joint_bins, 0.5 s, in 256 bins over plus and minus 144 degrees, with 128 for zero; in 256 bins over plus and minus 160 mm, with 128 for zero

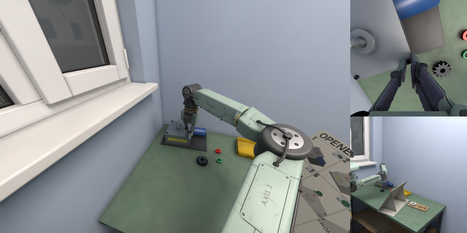R joints 33 107 -87 86 -73 94 68, 772 113 103, 0 1 -100, -25 -97 -1, 9. Torso joints 602. Base. Camera 242 27 535, 82 26 -51, 30 -95 0

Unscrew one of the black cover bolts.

128 125 131 127 125 132 72 16 128 128 128 128
